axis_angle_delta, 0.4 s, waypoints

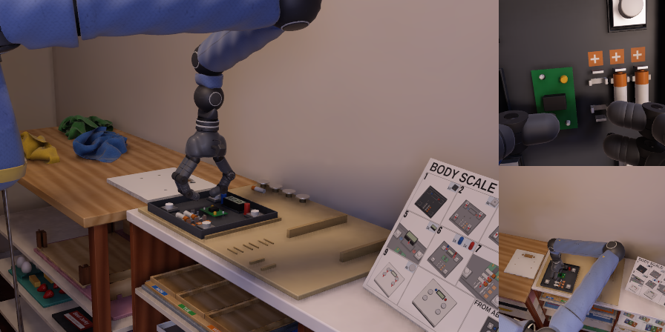R 664 -34 66, -6 1 -100, -99 14 6, 37, tips 0 -30 160, 15 30 162, -15 29 162. Base. Camera -241 -1405 588, 59 77 -26, 80 -61 2

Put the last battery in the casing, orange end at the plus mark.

position: 9.8 3.5 0.4; rotation: -0.03 -0.04 -1.00 26.6; gripper: 5.0; thumb: 0.0 -0.7 0.0; index: 0.0 0.6 0.0; middle: 0.0 0.6 0.0
base: 0.0 0.0 0.0
